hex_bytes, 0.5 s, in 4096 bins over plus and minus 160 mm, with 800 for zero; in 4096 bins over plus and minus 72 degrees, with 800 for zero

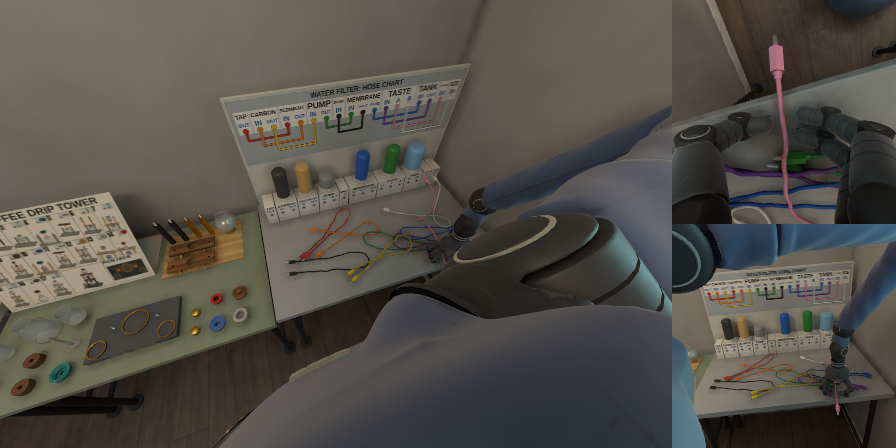R 464 903 509, 0 100 0, -100 0 3, 26, tips 0 -25 158, 15 23 160, -15 23 160. Base. Head -34 52. Camera 905, 0 79 62, 100 0 0

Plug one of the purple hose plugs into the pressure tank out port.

7FE80B80F800800800ECD80086380080079B80280079C7F9800800800800800
